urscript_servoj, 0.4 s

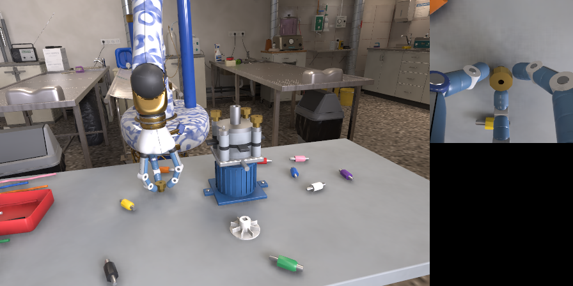R joints -7 30 -10 117 9 33 -22, 464 -11 825, 0 0 -100, 98 21 0, 30, tips 0 -24 147, 20 11 147, -20 11 147. Torso joints 495. Base. Camera 1085 -8 1160, -91 21 -36, 23 97 -3
servoj([-0.1262, 0.5278, -0.1811, 2.0489, 0.1637, 0.5806, -0.3785])
rq_move(201)
set_thumb([0.000, -0.024, 0.147])
set_index([0.020, 0.011, 0.147])
set_middle([-0.020, 0.011, 0.147])
set_torso([0.495])
set_base([0.000, 0.000, 0.0000])

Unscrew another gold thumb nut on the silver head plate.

servoj([-0.1424, 0.4750, -0.1984, 2.0376, 0.1476, 0.6482, -0.3505])
set_thumb([0.000, -0.022, 0.147])
set_base([0.000, 0.000, 0.0001])
